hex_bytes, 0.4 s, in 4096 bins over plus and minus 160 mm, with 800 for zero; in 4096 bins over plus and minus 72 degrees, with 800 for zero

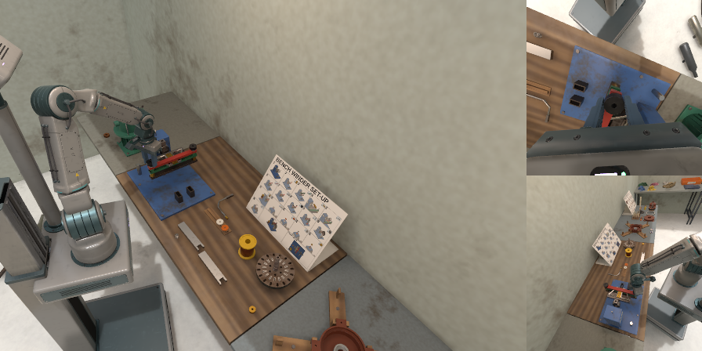R -405 1009 1120, 0 100 0, -91 0 42, 34. Base. Camera 2033, 6 68 73, 100 -9 0

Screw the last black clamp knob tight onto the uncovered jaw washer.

8008008007FE7FF81C894800800800
